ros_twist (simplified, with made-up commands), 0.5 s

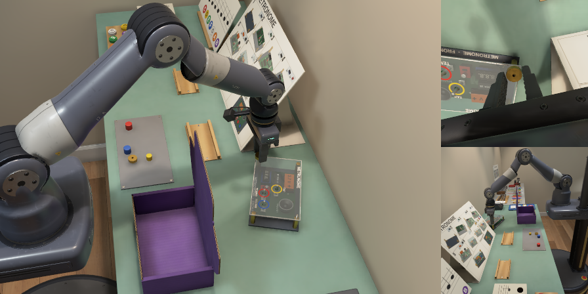R 612 168 69, 2 0 -100, -10 100 0, 27. Base. Camera 290 -728 1054, 16 68 -71, 98 -21 3

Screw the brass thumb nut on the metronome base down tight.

twist: {linear: {x: 0.000, y: 0.000, z: 0.000}, angular: {x: 0.00, y: 0.01, z: -0.21}}
gripper: {position: 0.014}
cmd_vel: {linear: {x: 0.000, y: 0.000}, angular: {z: 0.000}}
